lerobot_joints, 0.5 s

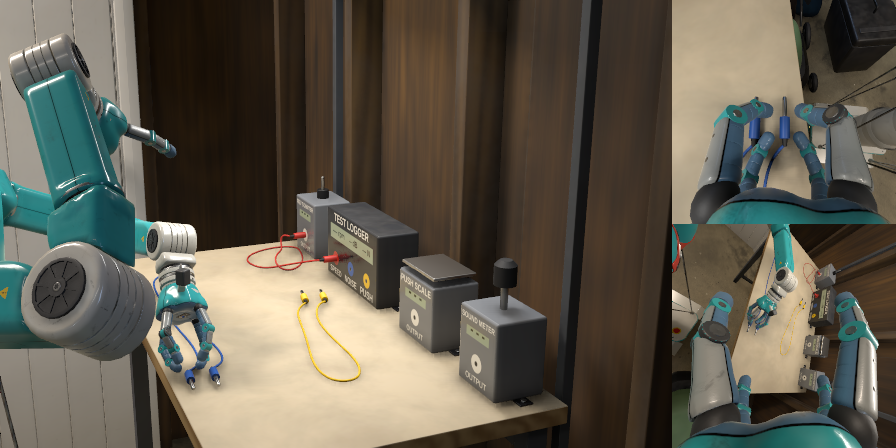R joints 84 55 -17 127 105 -82 104, 322 -81 396, 25 74 -62, 97 -18 18, 126, tips 0 -73 123, 72 0 123, 0 72 123, -72 0 123. L joints 47 50 -49 117 -99 58 -66, 409 74 36, 7 -69 -72, -66 -57 49, 37, tips 0 25 123, 25 0 123, 0 -25 123, -25 0 123. Torso joints 382. Base. Camera 375 -1260 632, 19 94 -27, 98 -20 0
{"right_j1.pos": 83.8, "right_j2.pos": 55.0, "right_j3.pos": -16.9, "right_j4.pos": 127.1, "right_j5.pos": 105.4, "right_j6.pos": -82.3, "right_j7.pos": 104.3, "right_grip.pos": 100, "right_thumb_x.pos": 0.0, "right_thumb_y.pos": -72.6, "right_thumb_z.pos": 123.2, "right_index_x.pos": 72.4, "right_index_y.pos": 0.0, "right_index_z.pos": 123.3, "right_middle_x.pos": 0.0, "right_middle_y.pos": 72.4, "right_middle_z.pos": 123.3, "right_ring_x.pos": -72.4, "right_ring_y.pos": 0.0, "right_ring_z.pos": 123.3, "left_j1.pos": 47.1, "left_j2.pos": 49.5, "left_j3.pos": -48.7, "left_j4.pos": 116.9, "left_j5.pos": -98.8, "left_j6.pos": 57.6, "left_j7.pos": -66.3, "left_grip.pos": 29, "left_thumb_x.pos": 0.0, "left_thumb_y.pos": 24.8, "left_thumb_z.pos": 123.2, "left_index_x.pos": 24.9, "left_index_y.pos": 0.0, "left_index_z.pos": 123.3, "left_middle_x.pos": 0.0, "left_middle_y.pos": -25.1, "left_middle_z.pos": 123.0, "left_ring_x.pos": -24.7, "left_ring_y.pos": 0.0, "left_ring_z.pos": 123.2, "t1.pos": 382.0, "forward.pos": 0.0, "left.pos": 0.0, "turn_left.pos": 0.0}

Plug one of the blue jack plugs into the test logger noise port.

{"right_j1.pos": 83.8, "right_j2.pos": 55.0, "right_j3.pos": -16.9, "right_j4.pos": 127.1, "right_j5.pos": 105.4, "right_j6.pos": -82.3, "right_j7.pos": 104.2, "right_grip.pos": 100, "right_thumb_x.pos": 0.0, "right_thumb_y.pos": -72.5, "right_thumb_z.pos": 123.2, "right_index_x.pos": 72.3, "right_index_y.pos": 0.0, "right_index_z.pos": 123.3, "right_middle_x.pos": 0.0, "right_middle_y.pos": 72.3, "right_middle_z.pos": 123.3, "right_ring_x.pos": -72.3, "right_ring_y.pos": 0.0, "right_ring_z.pos": 123.3, "left_j1.pos": 45.5, "left_j2.pos": 48.8, "left_j3.pos": -49.9, "left_j4.pos": 115.3, "left_j5.pos": -99.4, "left_j6.pos": 56.3, "left_j7.pos": -68.9, "left_grip.pos": 19, "left_thumb_x.pos": 0.0, "left_thumb_y.pos": 18.0, "left_thumb_z.pos": 123.0, "left_index_x.pos": 16.5, "left_index_y.pos": 0.0, "left_index_z.pos": 122.9, "left_middle_x.pos": 0.0, "left_middle_y.pos": -20.8, "left_middle_z.pos": 123.1, "left_ring_x.pos": -19.3, "left_ring_y.pos": 0.0, "left_ring_z.pos": 123.1, "t1.pos": 382.0, "forward.pos": 0.0, "left.pos": 0.0, "turn_left.pos": 0.0}
